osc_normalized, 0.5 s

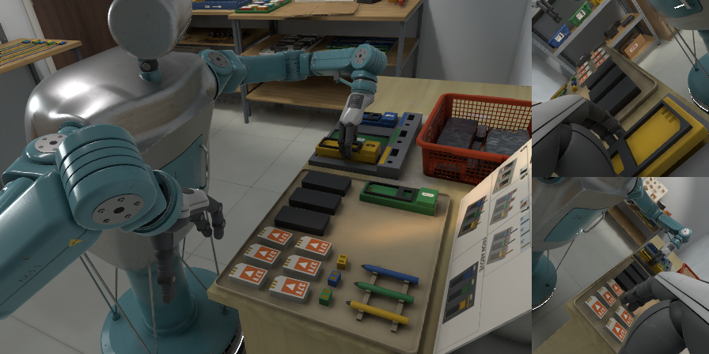R 449 -311 951, 0 -1 -100, -11 99 0, 96, tips 15 -12 123, 21 106 124, 4 106 125. L 491 315 795, 0 0 -100, 2 100 0, 52, tips 15 -13 124, 22 -80 126, 4 -80 126. Base. Camera 734 -608 1317, -40 74 -54, 90 42 -9

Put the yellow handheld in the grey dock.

[0.000, 0.000, 0.000, 0.000, 0.000, 0.000, -1.00, 0.000, 0.000, 0.000, 0.000, 0.000, 0.000, 0.000, 0.000, 0.000, -0.004, 0.003, -0.082, 0.000, 0.000, 0.000, 0.23, 0.000, 0.000, 0.000, 0.000, 0.000, 0.000, 0.000, 0.000, 0.000, 0.000, 0.000, 0.000]
